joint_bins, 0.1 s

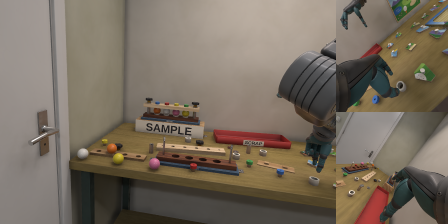R joints -44 31 25 139 83 -44 -47, 355 -263 1097, 38 32 -87, 67 55 50, 96, tips 15 -12 123, 21 106 124, 4 106 125, -13 107 122. L joints 37 58 -106 138 3 -44 35, 165 66 932, 0 -1 -100, -35 94 -1, 28, tips 15 -17 124, 15 -76 125, 6 -44 75, -10 -40 66. Torso joints 526. Base. Camera 85 999 1263, 63 -75 -22, -76 -65 6

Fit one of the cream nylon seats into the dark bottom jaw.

128 128 128 128 128 128 128 255 128 128 128 128 128 128 128 128 128 128 128 128 127 127 128 125 127 130 129 73 128 128 128 128 128 128 128 128 128 128 128 128 128 128 128 128
